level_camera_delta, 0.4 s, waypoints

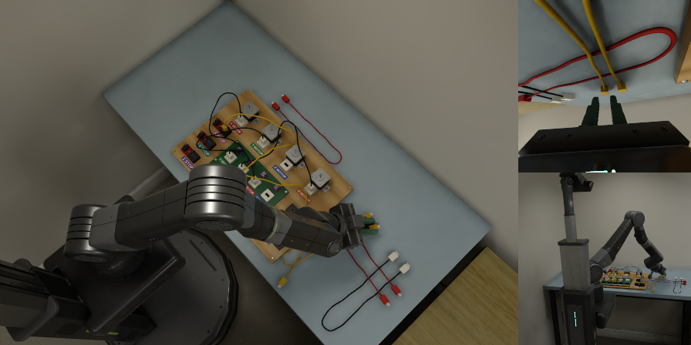R 215 1203 312, 77 62 14, -19 0 98, 20. Base. Camera 1237, -7 93 37, 100 7 0

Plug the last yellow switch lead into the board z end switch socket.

R503514500 B500500500
